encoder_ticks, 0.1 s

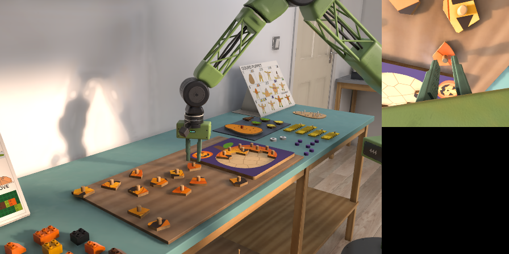R joints 8 46 95 0 39 -71, 904 -116 35, 0 0 -100, 89 -45 0, 25. Torso joints 557. Base. Camera 1265 1012 497, -29 -92 -28, -95 30 0
2136,2568,3134,2046,2488,1239,25,557,0,0,2048

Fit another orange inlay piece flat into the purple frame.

2137,2575,3137,2046,2478,1239,25,557,0,0,2048
